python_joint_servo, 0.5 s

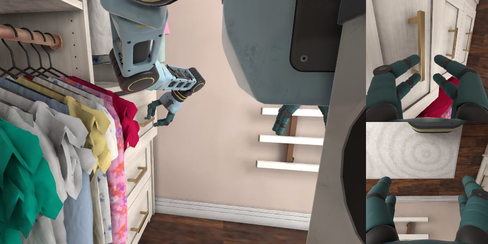R joints 71 31 -80 113 75 -96 -10, 390 -62 159, 0 0 -100, 0 100 0, 112, tips 19 -66 131, 19 66 131, -19 66 131, -19 -66 131. L joints 57 30 -60 60 15 -94 110, 612 406 118, 16 70 -70, 0 -71 -71, 22, tips 19 19 130, 19 -19 130, -19 -19 130, -19 19 130. Torso joints 514. Camera -175 161 303, 96 16 -23, 17 -99 1
right.servo_j([1.235, 0.549, -1.402, 1.975, 1.301, -1.672, -0.183])
right.gripper.move(0.112)
right.move_thumb(0.019, -0.066, 0.131)
right.move_index(0.019, 0.066, 0.131)
right.move_middle(-0.019, 0.066, 0.131)
right.move_ring(-0.019, -0.066, 0.131)
left.servo_j([1.000, 0.517, -1.053, 1.039, 0.261, -1.648, 1.922])
left.gripper.move(0.022)
left.move_thumb(0.019, 0.019, 0.130)
left.move_index(0.019, -0.019, 0.130)
left.move_middle(-0.019, -0.019, 0.130)
left.move_ring(-0.019, 0.019, 0.130)
torso.move(0.514)

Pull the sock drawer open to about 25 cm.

left.servo_j([0.992, 0.513, -1.044, 0.887, 0.250, -1.494, 1.879])
left.gripper.move(0.026)
left.move_thumb(0.019, 0.021, 0.131)
left.move_index(0.019, -0.021, 0.131)
left.move_middle(-0.019, -0.022, 0.131)
left.move_ring(-0.019, 0.021, 0.131)
